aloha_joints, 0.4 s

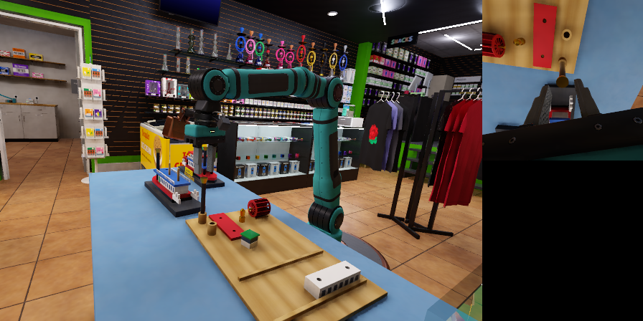R joints -3 11 87 0 81 79, 772 42 173, 0 -1 -100, 97 26 0, 36. Camera 1092 627 344, -59 -78 -21, -80 59 7
[-0.061, 0.194, 1.521, -0.008, 1.420, 1.371, 0.33]

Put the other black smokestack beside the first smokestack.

[-0.061, 0.196, 1.522, -0.002, 1.423, 1.370, 0.33]
